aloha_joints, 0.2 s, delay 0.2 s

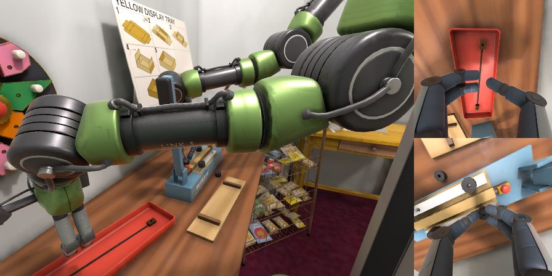R joints -31 32 47 -24 -107 -41, 541 14 85, 2 5 -100, 32 95 5, 11, tips 0 -15 144, 12 12 145, -12 14 146. L joints 25 15 70 36 -57 121, 589 389 78, 7 -2 -100, 93 -35 7, 9, tips 0 14 129, 12 -13 131, -12 -13 131. Torso joints 826. Base. Camera 274 569 382, 31 -88 -35, -94 -34 2
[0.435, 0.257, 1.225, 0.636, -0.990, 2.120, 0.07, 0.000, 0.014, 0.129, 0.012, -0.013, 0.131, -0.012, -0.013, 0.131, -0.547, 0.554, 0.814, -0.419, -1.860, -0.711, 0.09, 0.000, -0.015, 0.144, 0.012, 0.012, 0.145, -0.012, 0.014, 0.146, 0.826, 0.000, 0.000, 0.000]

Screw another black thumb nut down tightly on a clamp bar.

[0.434, 0.259, 1.222, 0.636, -0.989, 2.121, 0.07, 0.000, 0.014, 0.129, 0.012, -0.012, 0.130, -0.012, -0.012, 0.130, -0.457, 0.632, 0.679, 0.113, -1.943, 0.198, 0.00, 0.000, 0.007, 0.133, 0.012, -0.004, 0.138, -0.012, -0.004, 0.138, 0.826, 0.000, 0.000, 0.000]
